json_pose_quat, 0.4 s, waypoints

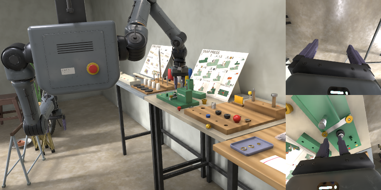R 337 -543 888, 12 1 -99, 14 99 3, 31. L 469 220 673, 0 0 -100, 0 100 0, 94. Base. Camera -1126 -71 1268, 95 -16 -26, -19 -98 -7
{"right": {"position": [0.337, -0.543, 0.888], "rotation": [0.061, 0.071, 0.996, 0.009], "gripper": 0.031}, "left": {"position": [0.469, 0.220, 0.673], "rotation": [0.000, 0.000, 1.000, 0.000], "gripper": 0.094}, "base": [0.000, 0.000, 0.000]}

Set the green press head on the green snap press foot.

{"right": {"position": [0.370, -0.635, 0.873], "rotation": [0.161, -0.094, 0.982, 0.026], "gripper": 0.064}, "left": {"position": [0.469, 0.220, 0.672]}}
